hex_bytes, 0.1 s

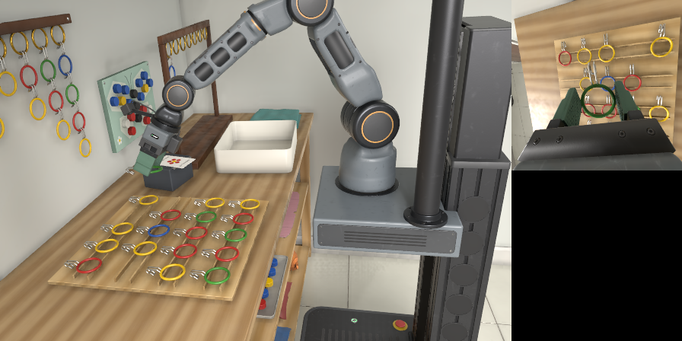R -280 380 933, -50 86 -8, 10 15 98, 54. Base. Camera 580, -3 40 91, 100 7 0

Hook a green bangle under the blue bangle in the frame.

81C9067628188397FC77D800800800
